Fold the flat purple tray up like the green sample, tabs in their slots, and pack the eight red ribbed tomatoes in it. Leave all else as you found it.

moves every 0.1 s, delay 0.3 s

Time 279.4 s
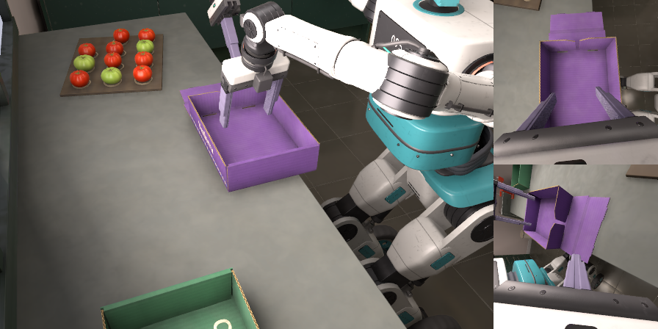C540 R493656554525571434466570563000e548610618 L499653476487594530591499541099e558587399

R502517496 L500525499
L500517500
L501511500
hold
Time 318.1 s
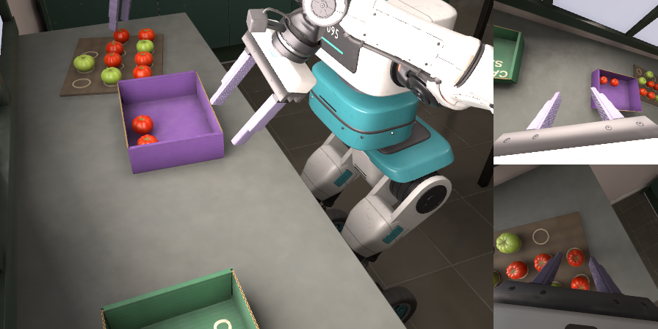C540 R399656611473596508527500596068e491598618 L492618421445583512456459580075e595585387

R500512500
hold
hold
R500500500500500500479
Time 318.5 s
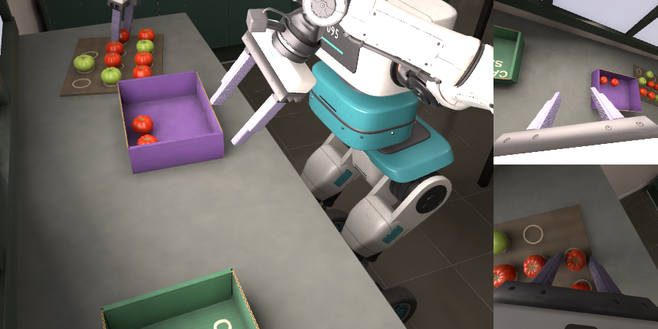C540 R399667611473596508527500596068e491602619 L492618421445583512456459580075e595585387

R500500500
hold
hold
hold
hold
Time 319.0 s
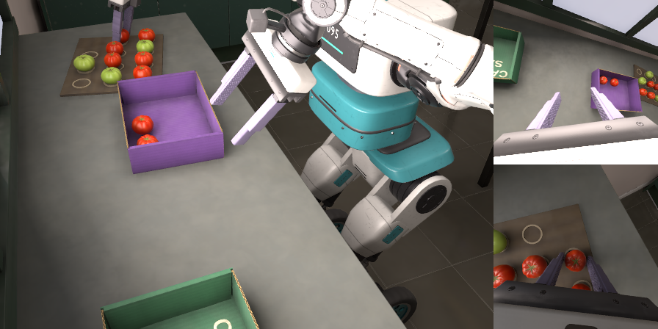C540 R399667612473596507527500596050e491602619 L492618421445583512456459580075e595585387

R500488500
R500475499
R501462495
R503457489
R508466474500497499500
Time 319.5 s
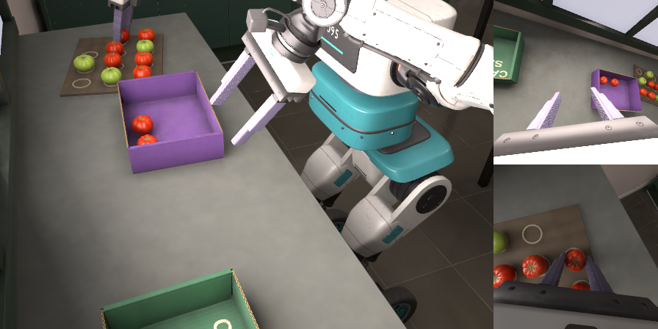C540 R399665612474596508527500596049e491602619 L492618421445583512456459580075e595585387

R513481460500493498500
R514492451500491497500
R515498449500492497500
R515500449500493498500
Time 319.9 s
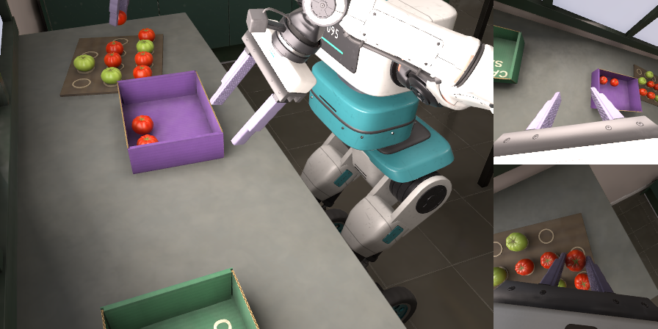C540 R401649606474596507526500597049e491597617 L492618421445583512456459580075e595585387

R515500449500492498500
R516499449499492497500e493490486
R516499449499492497500
R515499449500492498500
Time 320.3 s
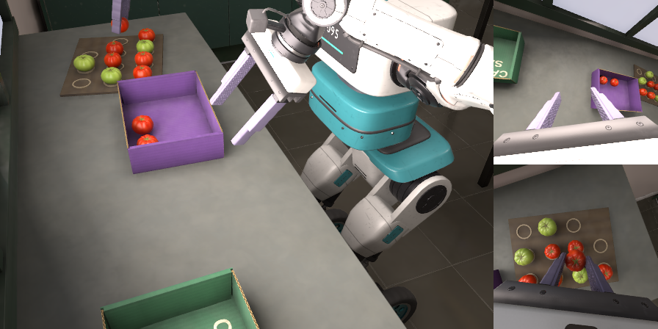C540 R408647581476597504512499599049e489594613 L492618421445583512456459580075e595585387

R515500449500492498500
R515499449499492498500
R516498450499492498500
R516498449499492498500e491491473
